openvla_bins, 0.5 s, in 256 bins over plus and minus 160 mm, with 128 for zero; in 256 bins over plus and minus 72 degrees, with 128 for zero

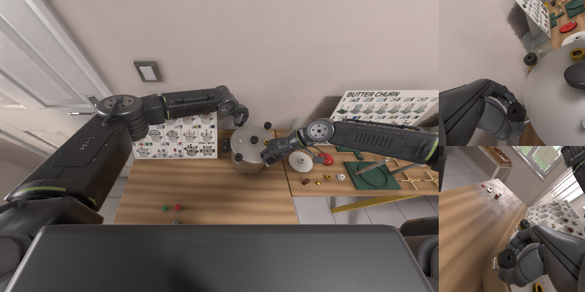R 204 53 574, 1 52 85, -100 -2 2, 30, tips 13 19 104, 20 62 106, 5 60 105, -9 34 48, -18 34 44. L 93 -109 675, 0 53 85, -76 54 -35, 30, tips 13 -19 104, 21 -62 106, 5 -61 105, -8 -36 48, -18 -35 44. Base. Head 0 58. Camera 679, 0 -53 -85

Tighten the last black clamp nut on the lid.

127 128 127 128 86 61 110 128 127 128 128 129 128 128 129 128 128 128 130 128 128 130 128 128 128 128 87 60 108 128 129 128 127 127 128 128 127 128 128 129 130 128 129 130 128 128 128 128 128
